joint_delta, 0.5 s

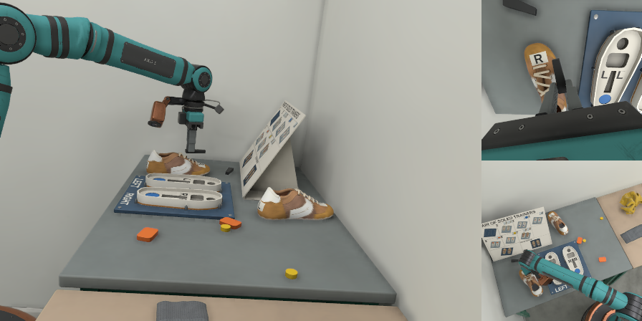R joints -32 9 93 0 77 -153, 647 360 102, 0 1 -100, 7 -100 0, 17. Camera 461 -898 394, 27 93 -24, 96 -25 10

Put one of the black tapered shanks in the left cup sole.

R552418637499448585483
